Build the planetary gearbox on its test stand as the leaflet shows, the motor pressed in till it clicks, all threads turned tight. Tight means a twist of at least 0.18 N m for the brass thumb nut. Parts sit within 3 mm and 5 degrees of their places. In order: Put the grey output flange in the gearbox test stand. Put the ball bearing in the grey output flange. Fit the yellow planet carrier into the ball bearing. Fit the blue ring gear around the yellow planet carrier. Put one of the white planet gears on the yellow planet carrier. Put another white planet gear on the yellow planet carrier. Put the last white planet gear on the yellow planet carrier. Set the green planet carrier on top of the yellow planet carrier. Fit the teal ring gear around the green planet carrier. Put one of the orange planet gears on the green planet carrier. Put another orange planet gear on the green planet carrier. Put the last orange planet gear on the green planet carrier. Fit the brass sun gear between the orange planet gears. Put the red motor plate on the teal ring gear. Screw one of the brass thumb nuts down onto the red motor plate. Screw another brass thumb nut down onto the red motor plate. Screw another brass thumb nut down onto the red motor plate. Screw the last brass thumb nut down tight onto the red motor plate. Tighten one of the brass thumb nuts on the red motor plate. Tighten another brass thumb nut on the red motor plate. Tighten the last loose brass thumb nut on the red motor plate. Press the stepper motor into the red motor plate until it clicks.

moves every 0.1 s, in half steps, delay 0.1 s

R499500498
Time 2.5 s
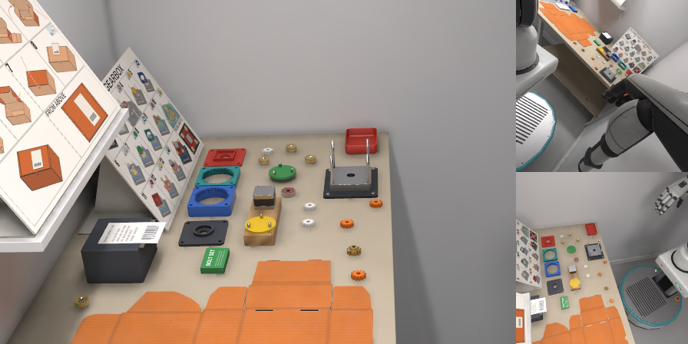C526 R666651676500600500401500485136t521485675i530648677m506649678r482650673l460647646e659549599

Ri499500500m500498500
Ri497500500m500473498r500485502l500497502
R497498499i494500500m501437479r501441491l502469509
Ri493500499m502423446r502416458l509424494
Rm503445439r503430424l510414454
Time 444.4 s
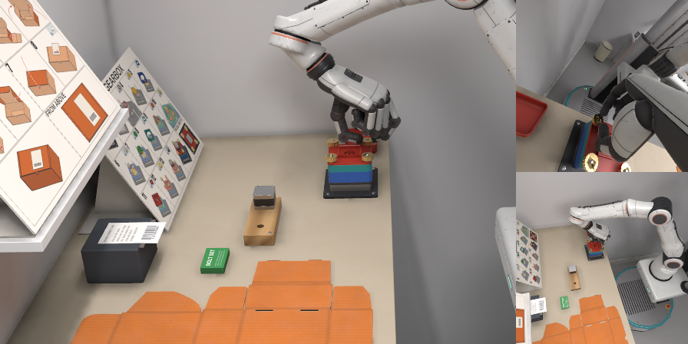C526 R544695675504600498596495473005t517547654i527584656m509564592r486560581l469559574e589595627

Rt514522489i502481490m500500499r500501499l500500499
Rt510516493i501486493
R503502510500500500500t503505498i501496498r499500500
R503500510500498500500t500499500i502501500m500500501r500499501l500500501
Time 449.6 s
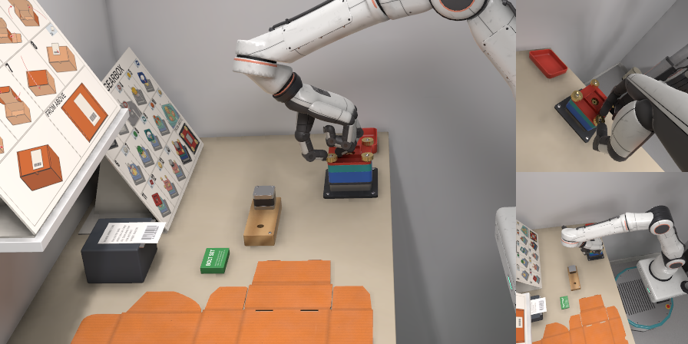C526 R524695659504600501598496519006t521547655i526585657m510562595r486559584l470558576e582596616

hold
R501502502500508500500t508518492i502483491l500501499
R500502500500532500500
R498502501500554500500
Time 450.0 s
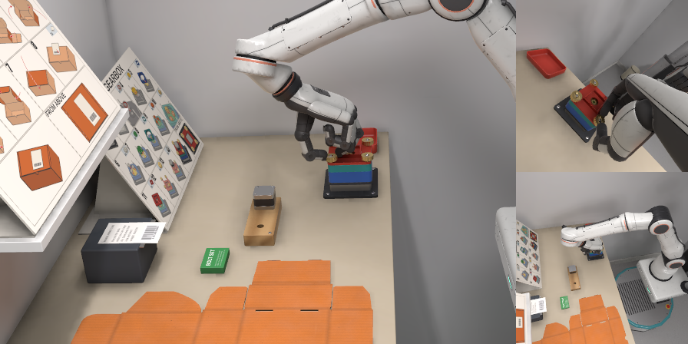C526 R524695659504600501599496515006t521547655i525585657m510562593r486560583l469558575e581597616

R500504503498564501500t508520491i503482491m500501499r500500499l501500499
R501504504498560501500
R502502506497538500500t510521490i504482490m500501498r500501498
hold
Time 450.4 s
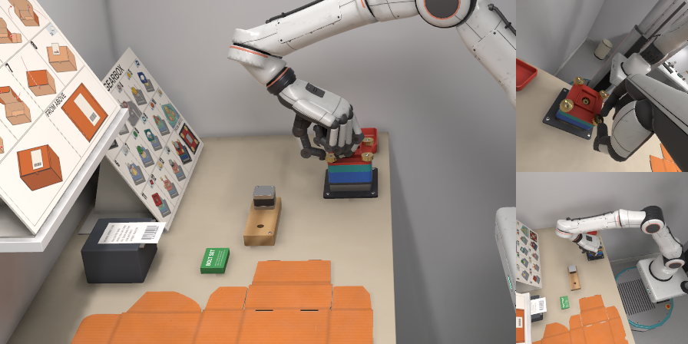C526 R523695658504600499596496473005t520547655i525584657m510563592r486560582l469558574e578601623

Rt511522489i504482490l500501499
Ri503481489m500500499r499500499
Rt507516493i501486493r500500499
Rt502505498i500496498l500499500
R506500511501490502500t499500500i499500500m500500501r500500501l501499501
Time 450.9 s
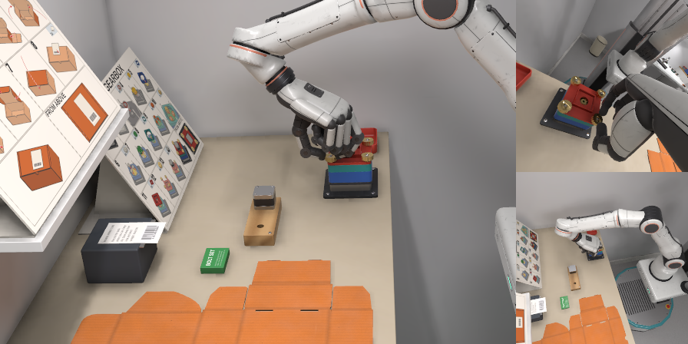C526 R523695658504600498596495471006t521547655i528584657m510564590r486561581l469559573e577602624

R507498510501452502500t500498500i500502500
R506496508500412500500t500497500i499502500
R504494502500396500500t501497500i500503500
R503494500502392499500t501495500i499506500m500499503r500499502l500499502
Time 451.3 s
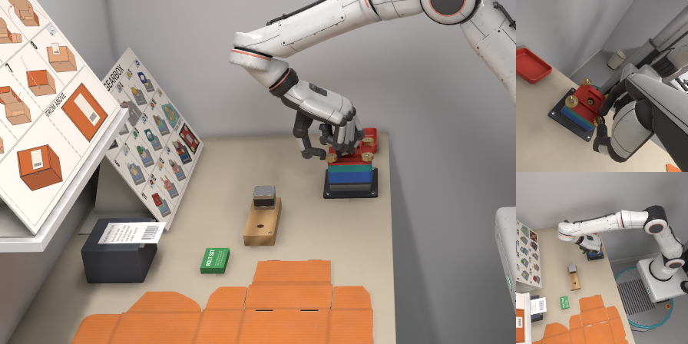C526 R524695660504600499600496505008t520545655i527586657m510564591r486560582l469558574e580598619

R504496502503392500500t503497500i499505500m500499508l500500504
R504496502503392500500t503499500i498503500m499500509r500496505l500499505
R504496502501392502500m499500508r500496506l500500505
R503496500501394502500m500499506r500497505l500499503
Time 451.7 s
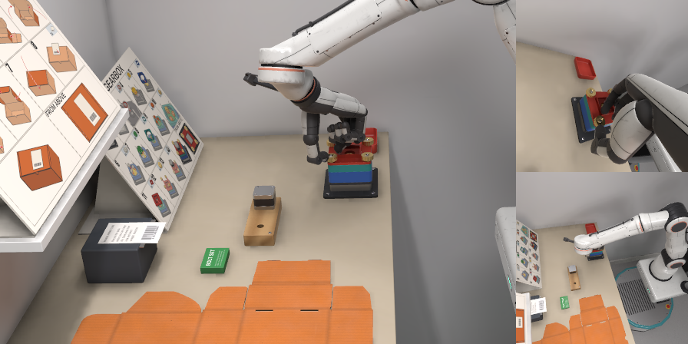C526 R524695661503600502565496576014t523541655i525591657m509563598r486559585l469558578e595587608

R503500500501400502500t501500500m500500503r500500503l501500502
R501500502502404503500t501503500i500498500m500500503r500501505l501498504
R501502502501410504500t501505500i501494500
R503500500500414503500r500501503
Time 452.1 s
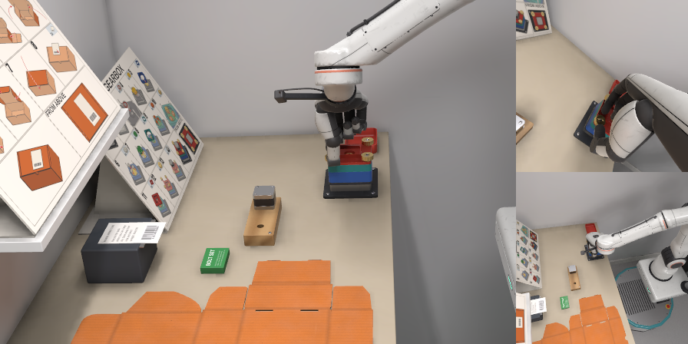C526 R524695661501600504494496600013t524542655i525591657m509562604r486556591l469557582e617580603

R501500502500428503500t500503500i500494500
R501498502501460504500t500498500i500499499
Rt500501498i501496497m500500499r500500499l501500499
R500498500501504502500i501496497m500500497r500501497l501501498
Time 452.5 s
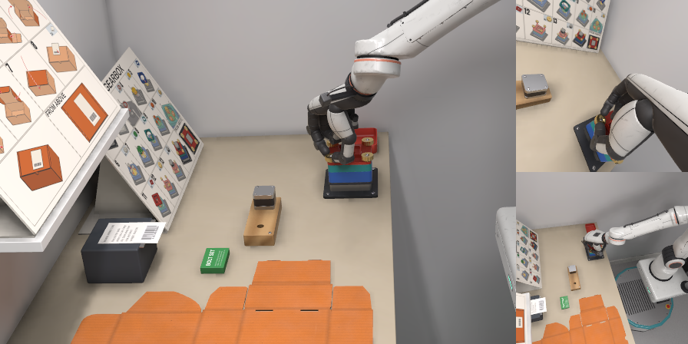C526 R524696662499600504447496585007t525545655i525586658m509562605r486557594l469555585e628579600

R500498500501518502500t500503499i501495498l501501497
R502500499500540500500m500500497r500501497
R503500498500556500500
R502502496500562500500t501504499i500496499l500500499
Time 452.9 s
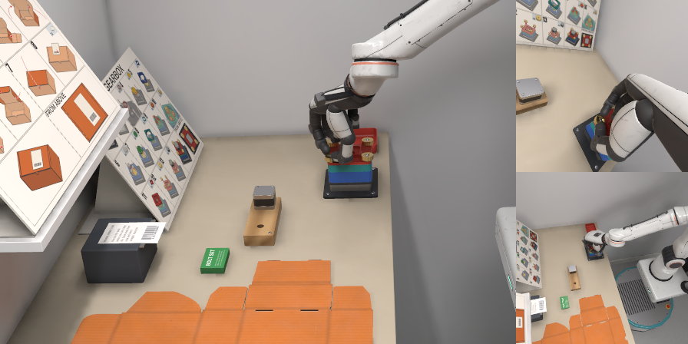C526 R524695662498600504460496591007t524545654i526585656m509562602r486558591l470556582e626579600

R500502497500564500500i500495498m500500499r500500499l500500499
R500502497499564498500t501505499i500494498m500500498r500500498l500500498
R500502497500562497500t503506498i501493498
R500502497500562497500t503507497i501493497m500500498
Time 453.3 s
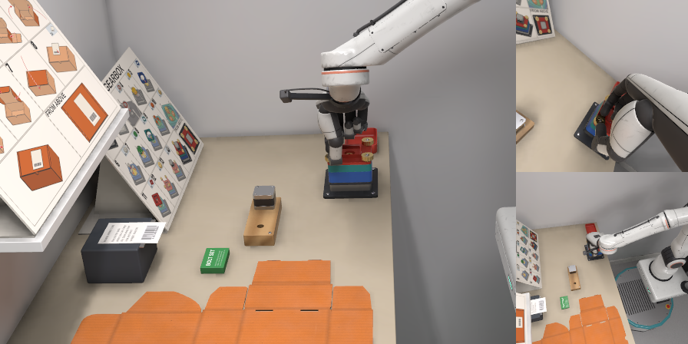C526 R524695661499600504506496600007t523545655i525585656m509562600r486558589l470556581e615581603

R499502498498562497500i501493497r499501499
R499502498496564498500t503509497i501492497m500500499r499501499l500500499
R499502498499554498500t504510496m500500499r500501498
R499502498499530498500i502490496
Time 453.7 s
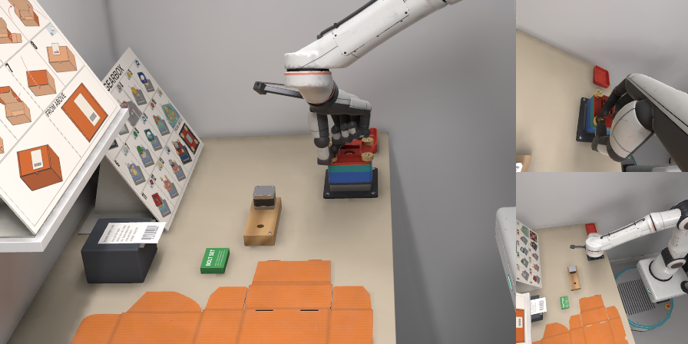C526 R525695661502600504550496586006t522546654i525584657m509562598r486558588l470556579e601585606

hold
Rt505511496i502489495m500500498l501501499
Rt506512495r499500499
R499504498500510500500t506513495i502488494l501501499
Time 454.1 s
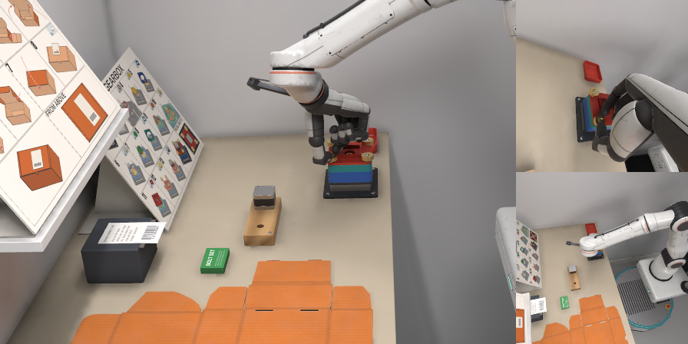C526 R525695660503600503561496579006t522546655i526584657m509562597r486559586l469557578e597587607

R499504498500536500500
R499504498499558498500t506514494i502487493m500500499r500501499l500500499
R499504498497566500500
R497504500497554500500t507516493i502486493m500500498r500501498l500500499
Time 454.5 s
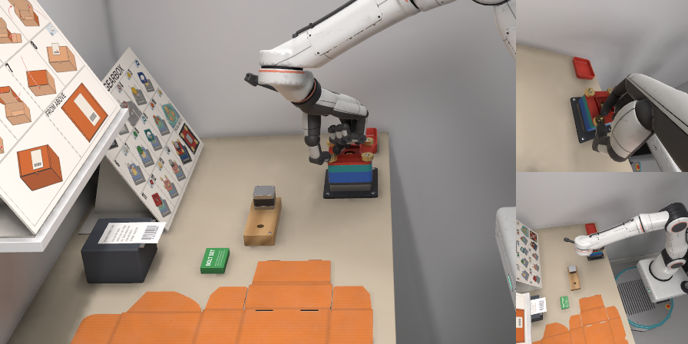C526 R525695660503600503578495563006t521546655i526584657m509562596r486559585l469558577e591590609

R497502502497530500500
hold
R500502503500502500500t508517493i503485493r500500499l501501499
hold
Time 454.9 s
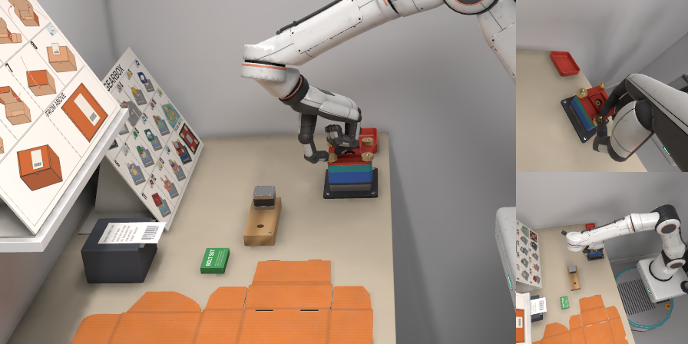C526 R524695660504600501591496542006t521546655i525584657m509562594r486560584l469558576e585593613

Rt509518492i503484492m500501499r500500498l501500499
R500504503498510501500
R498504504498536501500t508519491i502482491m500501498r500501499l500500499
R498504504500558500500
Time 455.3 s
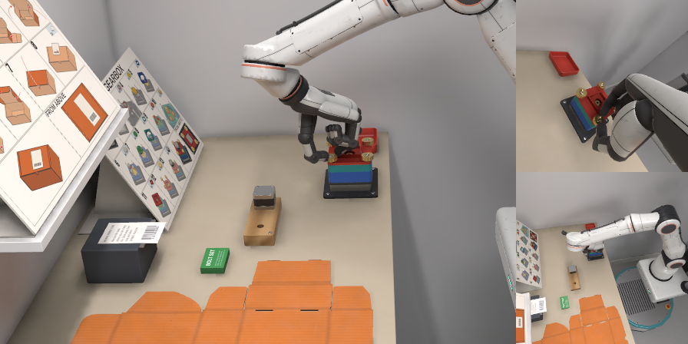C526 R524695659504600502592496539006t521546655i527584657m509563593r486559582l469558575e585593613

R498504504499566498500t509520490i503482490r500501499l500501499
R498504501497556500500
R500504503498532501500t510521489i504481489m500500499r499500498
hold
